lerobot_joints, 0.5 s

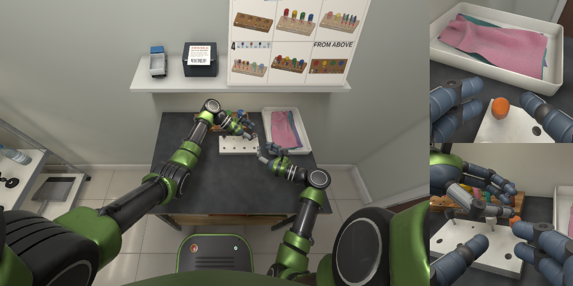R joints 29 -16 117 77 -92 23, 501 -215 125, 89 32 -31, 34 -94 0, 22, tips 0 -21 146, 12 19 147, -12 19 147. L joints -20 35 56 66 -99 19, 614 -183 100, 22 -82 -53, -97 -26 0, 34, tips 0 26 146, 12 -25 147, -12 -25 147. Torso joints 595. Base. Head 0 57. Camera 103 -1 787, 54 0 -84, 0 -100 0
{"right_j1.pos": 28.5, "right_j2.pos": -15.9, "right_j3.pos": 117.1, "right_j4.pos": 76.6, "right_j5.pos": -92.4, "right_j6.pos": 22.7, "right_grip.pos": 18, "right_thumb_x.pos": 0.0, "right_thumb_y.pos": -20.7, "right_thumb_z.pos": 146.0, "right_index_x.pos": 11.5, "right_index_y.pos": 18.7, "right_index_z.pos": 146.6, "right_middle_x.pos": -11.5, "right_middle_y.pos": 19.0, "right_middle_z.pos": 146.8, "left_j1.pos": -20.1, "left_j2.pos": 34.7, "left_j3.pos": 56.3, "left_j4.pos": 66.1, "left_j5.pos": -99.3, "left_j6.pos": 18.9, "left_grip.pos": 27, "left_thumb_x.pos": 0.0, "left_thumb_y.pos": 26.2, "left_thumb_z.pos": 145.8, "left_index_x.pos": 11.5, "left_index_y.pos": -25.3, "left_index_z.pos": 146.6, "left_middle_x.pos": -11.5, "left_middle_y.pos": -24.8, "left_middle_z.pos": 147.1, "t1.pos": 594.5, "forward.pos": 0.0, "left.pos": 0.0, "turn_left.pos": 0.0, "pan.pos": 0.0, "tilt.pos": 57.3}

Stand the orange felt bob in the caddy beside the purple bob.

{"right_j1.pos": 28.6, "right_j2.pos": -15.9, "right_j3.pos": 117.1, "right_j4.pos": 76.6, "right_j5.pos": -92.5, "right_j6.pos": 22.7, "right_grip.pos": 18, "right_thumb_x.pos": 0.0, "right_thumb_y.pos": -20.8, "right_thumb_z.pos": 146.0, "right_index_x.pos": 11.5, "right_index_y.pos": 18.8, "right_index_z.pos": 146.5, "right_middle_x.pos": -11.5, "right_middle_y.pos": 19.1, "right_middle_z.pos": 146.7, "left_j1.pos": -20.9, "left_j2.pos": 37.4, "left_j3.pos": 45.7, "left_j4.pos": 65.0, "left_j5.pos": -95.9, "left_j6.pos": 11.6, "left_grip.pos": 27, "left_thumb_x.pos": 0.0, "left_thumb_y.pos": 26.3, "left_thumb_z.pos": 145.7, "left_index_x.pos": 11.5, "left_index_y.pos": -25.4, "left_index_z.pos": 146.6, "left_middle_x.pos": -11.5, "left_middle_y.pos": -24.5, "left_middle_z.pos": 147.0, "t1.pos": 594.6, "forward.pos": -0.1, "left.pos": 0.1, "turn_left.pos": 0.0, "pan.pos": -0.1, "tilt.pos": 57.3}
